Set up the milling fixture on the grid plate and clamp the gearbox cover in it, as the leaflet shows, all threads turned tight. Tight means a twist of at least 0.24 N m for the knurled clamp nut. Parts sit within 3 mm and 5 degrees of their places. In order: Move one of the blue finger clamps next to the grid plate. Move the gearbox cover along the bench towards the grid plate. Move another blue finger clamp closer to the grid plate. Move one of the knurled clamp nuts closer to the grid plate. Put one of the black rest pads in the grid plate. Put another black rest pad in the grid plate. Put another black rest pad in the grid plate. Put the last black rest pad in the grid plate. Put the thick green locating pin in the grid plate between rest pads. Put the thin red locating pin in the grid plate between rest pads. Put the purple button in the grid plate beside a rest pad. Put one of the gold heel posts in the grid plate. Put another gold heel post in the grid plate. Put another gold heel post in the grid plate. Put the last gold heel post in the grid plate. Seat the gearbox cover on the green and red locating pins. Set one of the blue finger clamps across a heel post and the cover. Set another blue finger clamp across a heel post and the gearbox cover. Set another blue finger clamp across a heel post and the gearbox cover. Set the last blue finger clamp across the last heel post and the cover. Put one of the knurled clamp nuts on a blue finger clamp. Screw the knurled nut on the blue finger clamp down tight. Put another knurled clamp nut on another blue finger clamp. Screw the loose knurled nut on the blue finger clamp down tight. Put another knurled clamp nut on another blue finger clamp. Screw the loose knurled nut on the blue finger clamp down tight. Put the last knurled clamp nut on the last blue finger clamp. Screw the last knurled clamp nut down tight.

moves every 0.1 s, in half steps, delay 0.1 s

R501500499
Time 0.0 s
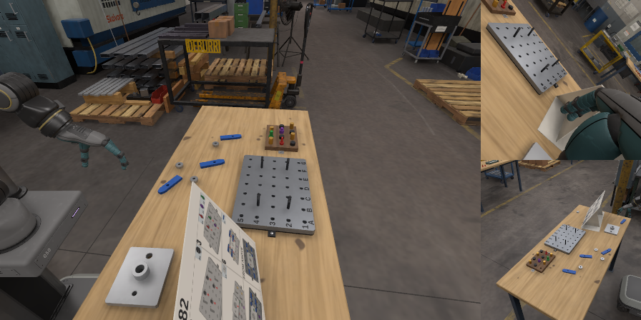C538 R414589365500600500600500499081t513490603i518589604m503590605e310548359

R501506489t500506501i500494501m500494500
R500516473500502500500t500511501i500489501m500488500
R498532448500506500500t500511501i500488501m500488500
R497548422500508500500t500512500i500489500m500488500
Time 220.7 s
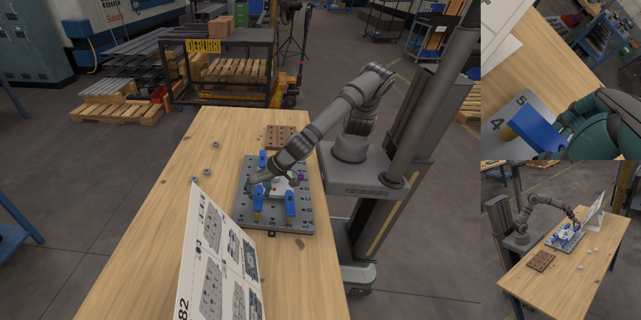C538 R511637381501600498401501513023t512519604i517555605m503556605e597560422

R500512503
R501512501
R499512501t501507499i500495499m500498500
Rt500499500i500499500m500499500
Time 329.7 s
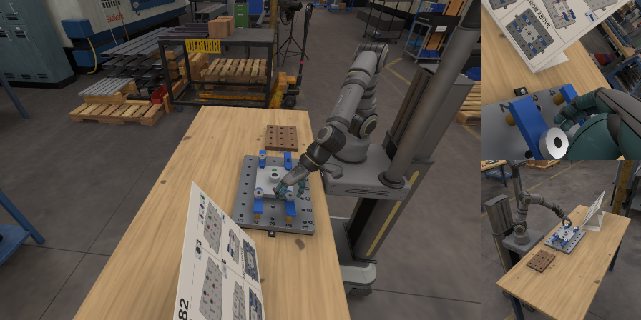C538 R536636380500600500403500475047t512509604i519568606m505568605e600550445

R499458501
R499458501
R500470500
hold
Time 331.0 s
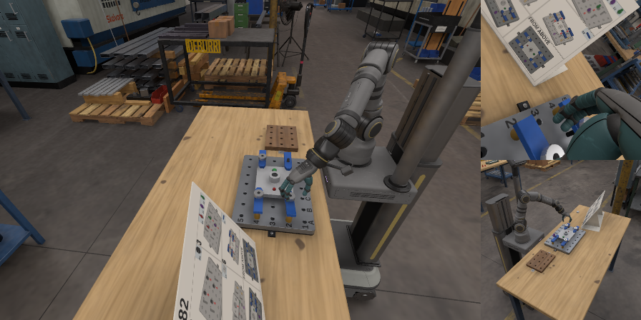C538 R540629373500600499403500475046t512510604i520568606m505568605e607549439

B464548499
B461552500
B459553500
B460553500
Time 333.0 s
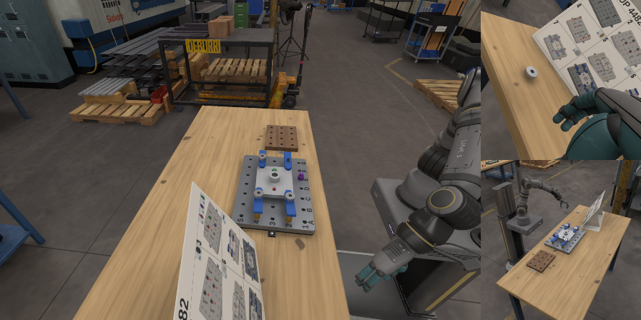C538 R569631309500600500405500470046t512510604i520568606m505568605e635550378

R404538406500464500500
R400540404499462501500
R401544406499462501500
R409548415499464501500
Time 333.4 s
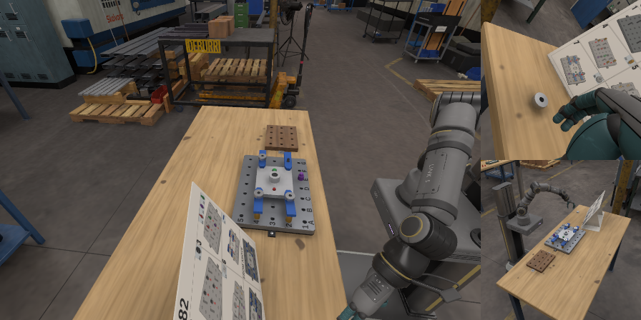C538 R554637294501600501412501452046t512510604i520568606m505569605e617561369

R423552427499470501500
R444550451499476501500
R467544470497484503500
R485530487
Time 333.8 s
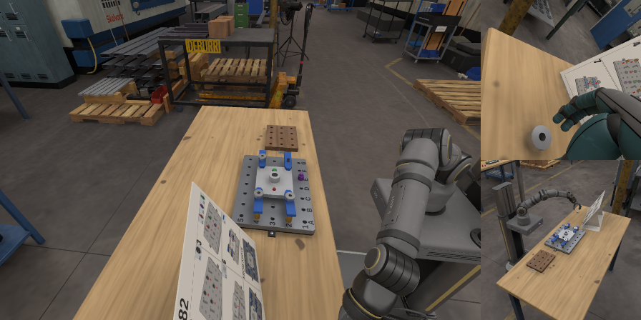C538 R540646280501600501424501436046t512510604i520568606m505569605e602582360

R496514496499496501500
hold
hold
hold
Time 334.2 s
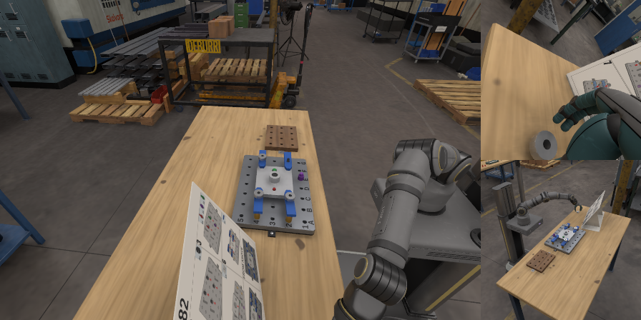C538 R539649279500600501425500433046t512510604i520568606m505569605e602584360

R499508501
R499516501
R497522503
R498522504
R500516503
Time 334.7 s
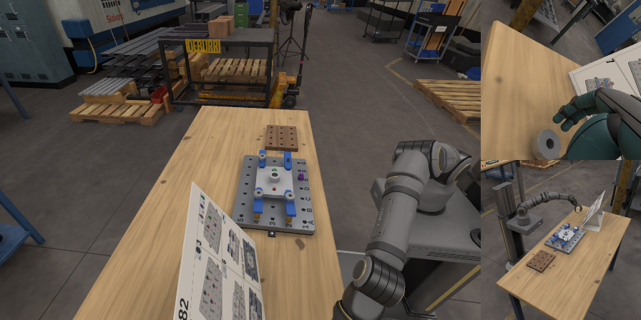C538 R538651279500600500425500433046t512510604i520568606m505569605e602585359

hold
hold
Rt500503500i500497500m500497500
Rt500505500i500495500m500495500
Rm500495500
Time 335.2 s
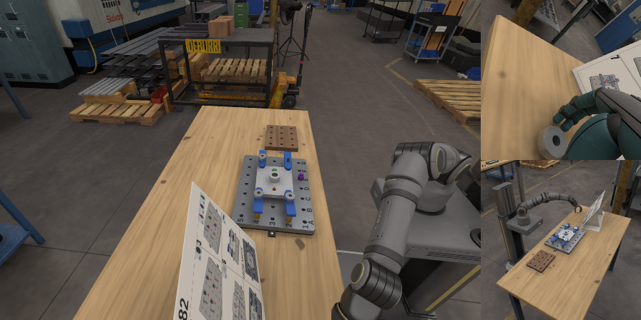C538 R538653279500600500425500433045t512510604i520568606m505568605e601585359

Rt500505500i500494500m500495500
Rt500504500i500494500m500495500
Rt500504500i500494500m500495500
Rt500504500i500493500m500495500
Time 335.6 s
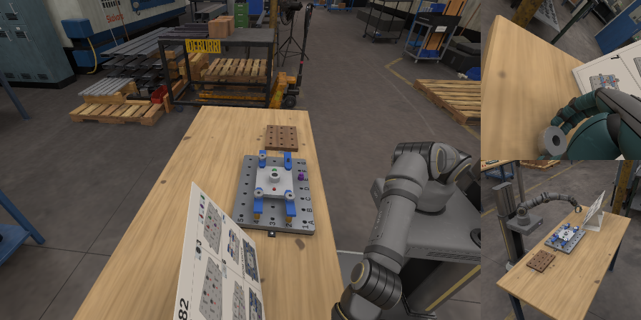C538 R538653279500600500425500433033t512516604i520561606m505562605e601585359

Rt500504500i500494500m500495500
Rt500499500i500499500m500495500
Rt501502500i499497499m500499500
Rt501507499i499495499m500499499
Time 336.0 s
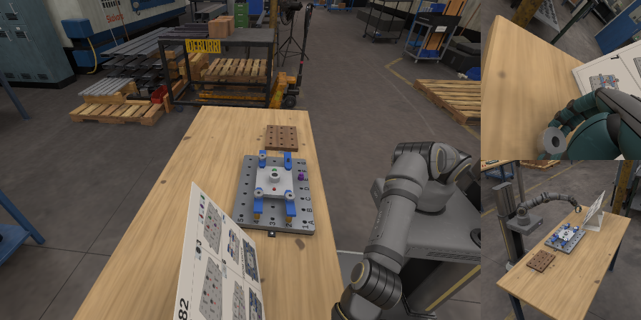C538 R538653279500600500425500433027t512517605i521556606m505557606e601585359

Rt501511498m500498498
R500496503t501510498
R500478508t501510498i499494498m500496499
R500460521i499493498
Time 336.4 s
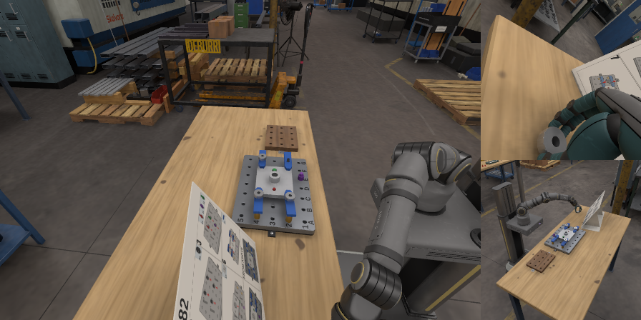C538 R538653279500600501425500433026t513518604i520556606m505557605e601585359

R502444552
R504440585
R504444618499500499500t501511498i499493498
R506454635t501512497i499492498m500495498
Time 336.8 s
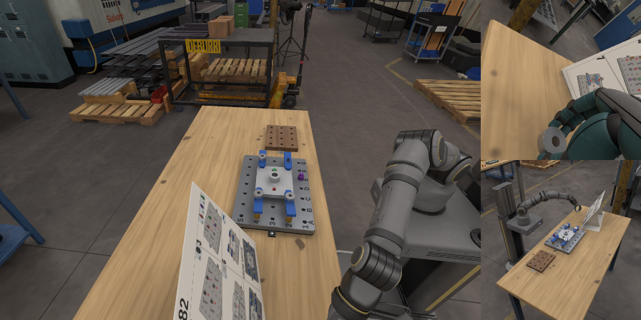C538 R538646286500600500425500434025t513518604i520556606m505557605e602578365

R507466642e527434608
R507472645
R507474645t501512498
R507476648
